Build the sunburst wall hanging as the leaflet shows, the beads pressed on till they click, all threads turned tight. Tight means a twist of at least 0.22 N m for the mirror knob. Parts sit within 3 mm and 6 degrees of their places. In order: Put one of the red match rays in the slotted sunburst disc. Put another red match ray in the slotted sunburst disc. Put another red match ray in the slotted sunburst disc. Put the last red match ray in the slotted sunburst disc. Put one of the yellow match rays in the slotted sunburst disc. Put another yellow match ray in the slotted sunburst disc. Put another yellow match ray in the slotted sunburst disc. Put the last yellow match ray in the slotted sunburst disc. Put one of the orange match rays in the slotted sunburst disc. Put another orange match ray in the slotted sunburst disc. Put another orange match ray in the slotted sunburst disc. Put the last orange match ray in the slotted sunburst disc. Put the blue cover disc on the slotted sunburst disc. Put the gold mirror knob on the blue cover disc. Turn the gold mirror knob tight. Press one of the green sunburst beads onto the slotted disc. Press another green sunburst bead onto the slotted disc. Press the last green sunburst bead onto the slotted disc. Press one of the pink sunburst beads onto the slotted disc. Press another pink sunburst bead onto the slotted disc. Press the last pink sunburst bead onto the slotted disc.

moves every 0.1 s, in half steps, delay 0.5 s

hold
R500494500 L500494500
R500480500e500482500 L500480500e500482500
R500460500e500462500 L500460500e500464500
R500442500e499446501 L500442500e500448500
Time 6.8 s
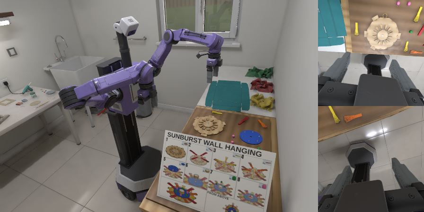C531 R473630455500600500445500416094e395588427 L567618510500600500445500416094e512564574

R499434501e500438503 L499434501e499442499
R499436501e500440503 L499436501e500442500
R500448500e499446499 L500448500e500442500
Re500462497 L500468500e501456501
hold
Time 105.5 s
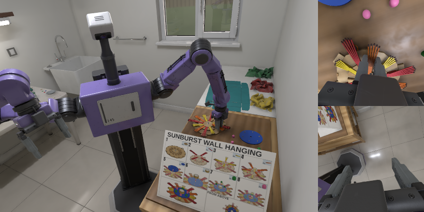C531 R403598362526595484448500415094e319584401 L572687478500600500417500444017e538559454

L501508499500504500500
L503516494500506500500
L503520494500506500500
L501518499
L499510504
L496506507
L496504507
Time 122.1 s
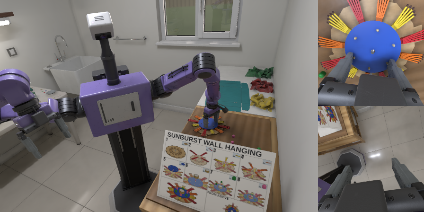C531 R403598362526595484448500415094e319584401 L564688490500600500583500556094e539570440

L499474499
L497468489
L492470474500502500462e462486473
L488480448500504500500e449486463
L482490419500508500500e434486453
L474496385500510500500e413484446
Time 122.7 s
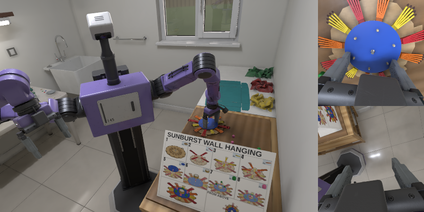C531 R403598362526595484448500415094e319584401 L564687490500600500583500556094e538569440

L467500358500512500500e394484441
L461500341500514500500e382486443
L459500333500516500500e377490450
L459500330499516501500e379494460
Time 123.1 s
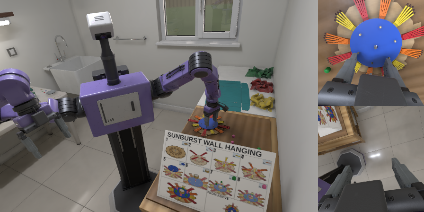C531 R403598362526595484448500415094e319584401 L563683485500600500583500555056e531567435

L457500331499516501500e398486482
L459500330499514501500e426476505
L459502333499514501500e455468520
L464508347499514501500e477480514
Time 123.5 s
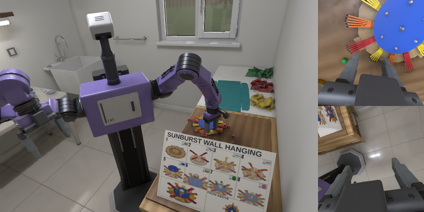C531 R403598362526595484448500415094e319584401 L558683464500600500587499550056e513565426

L471516368497512500500e493494504
L478520401e503504497
L485520431497506500500e510506496
L492514460e509504497
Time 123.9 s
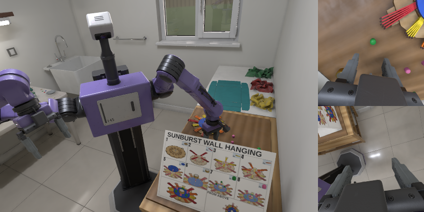C531 R403599362526595484448500415094e319584401 L551683438500600501591500542056e499562425

Le507502499
L499502493
hold
hold
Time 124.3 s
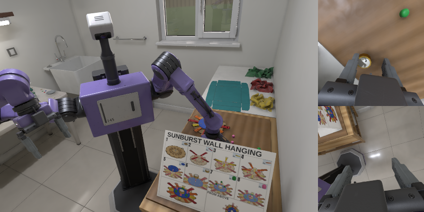C531 R403598362526595484448500415094e319584401 L547685420500600501593500537056e498562425

L500512500
L501524499
L501534499
L503536500
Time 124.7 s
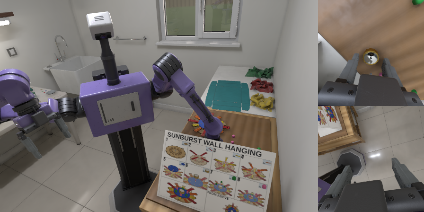C531 R403598362526595484448500415094e319584401 L546687415500600500593500536056e499562424

L501528501
L500518500500500500460
L499508501500500500460
L500504500500500500460
L500502500500500500490
